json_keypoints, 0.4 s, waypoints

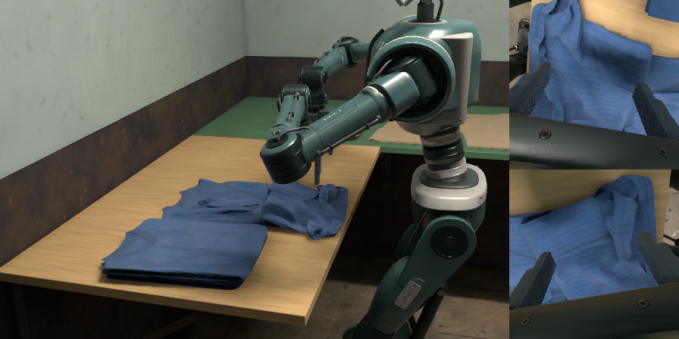R 320 -149 941, 0 3 -100, -100 -3 0, 90. L 318 96 941, 0 -2 -100, 100 3 0, 90. Base. Camera 16 1576 1489, 25 -91 -33, -97 -26 -3
{"right": {"points": [319.8, -152.4, 1060.6, 375.3, -146.7, 940.9, 265.2, -150.4, 940.4]}, "left": {"points": [317.7, 98.6, 1060.9, 372.8, 97.4, 940.9, 262.7, 94.2, 940.9]}, "base": [0.0, 0.0, 0.000]}

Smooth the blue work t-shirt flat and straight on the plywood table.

{"right": {"points": [320.3, -152.9, 1060.3, 375.5, -146.5, 940.6, 265.5, -150.2, 940.3]}, "left": {"points": [317.6, 97.9, 1060.8, 372.9, 97.2, 940.9, 262.8, 94.2, 940.7]}, "base": [17.6, 1.3, 0.000]}
